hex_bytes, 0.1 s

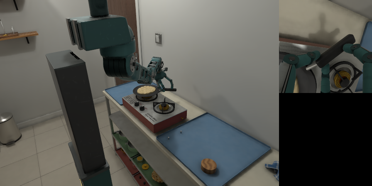R 149 630 1268, 34 94 -10, 24 -19 -95, 44, tips 0 -22 152, 45 26 154, -15 9 152. Base. Camera 789, -3 46 89, 100 7 0

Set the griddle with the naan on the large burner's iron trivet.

7FD80080A7F6814800CE480D76085380480F7F97738A6893800800800
